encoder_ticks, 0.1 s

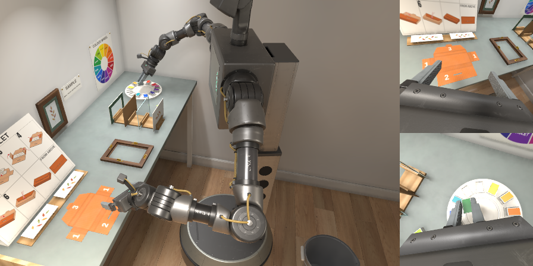R joints 53 83 -80 85 -27 9 -106, 504 -607 95, 56 21 -80, 35 -94 0, 21. L joints 0 56 -3 114 -48 -6 -126, 497 342 141, 61 -58 -54, -70 -72 -2, 110. Torso joints 791. Base. Camera 288 1065 961, -8 -79 -61, -100 8 3
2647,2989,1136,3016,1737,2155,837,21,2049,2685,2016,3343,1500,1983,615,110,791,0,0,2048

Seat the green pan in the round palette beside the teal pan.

2687,2925,1137,2909,1666,2246,712,15,2049,2685,2016,3342,1499,1983,614,110,791,0,0,2048
